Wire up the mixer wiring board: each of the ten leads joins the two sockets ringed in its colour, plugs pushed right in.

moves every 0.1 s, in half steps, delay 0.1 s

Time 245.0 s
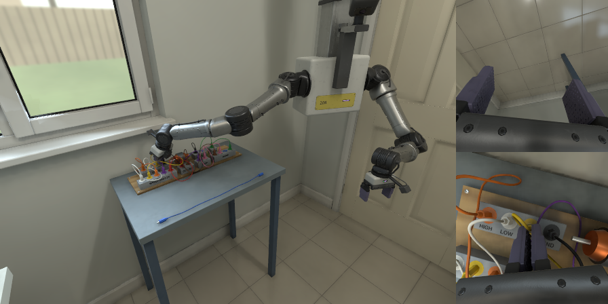C525 R407627498456584531550494587005e507573472 L646655446500600500401500485094e710620496

R510532499e500504502
R512530499e500504502
R512530499
hold
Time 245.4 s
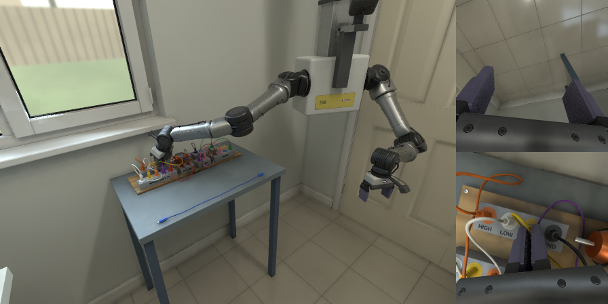C525 R407628498454583532550494587005e508573472 L645655445500600500401500485094e710620496

hold
R506516501498500496500
R502506500500500500513
R500502500
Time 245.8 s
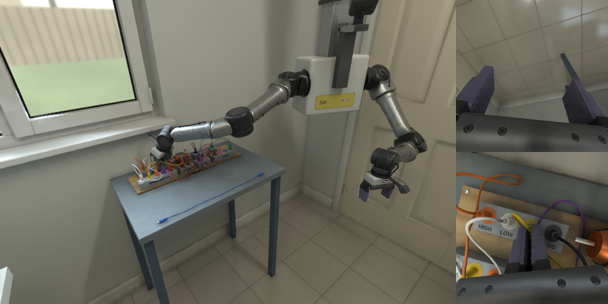C525 R407628498453582532550494587005e508574472 L646655446500600500401500485094e710620496

hold
hold
hold
hold
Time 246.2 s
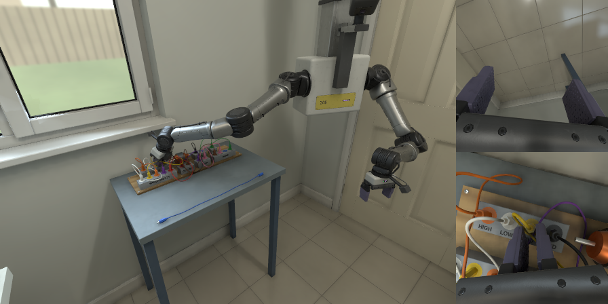C525 R407628498454583532550494587018e508574472 L646655446500600500401500485094e710620496

R502498500
R513482493
R527466486
R550456476
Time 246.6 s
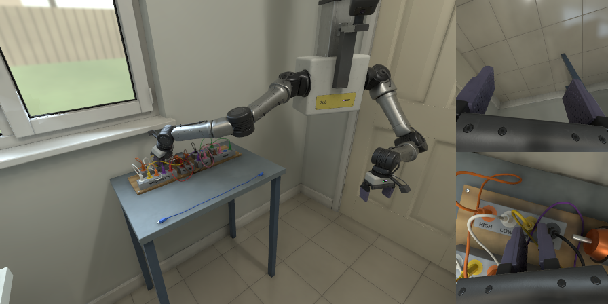C525 R410624497454583532550494587018e511572469 L646655446500600500401500485094e710620496

R571452468498496498500e563456439
R588456459495480488500
R598464454492466479500
R596474456488456473500
